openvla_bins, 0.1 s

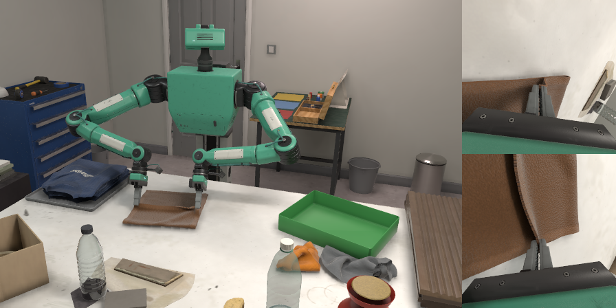R -402 208 1838, -6 99 -12, -9 -13 -99, 4. L -139 218 1808, -8 97 -23, -8 -24 -97, 3. Base. Camera 1687, 2 -94 -35

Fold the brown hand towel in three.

128 129 129 127 128 129 15 128 129 129 127 128 128 2 128 128 128
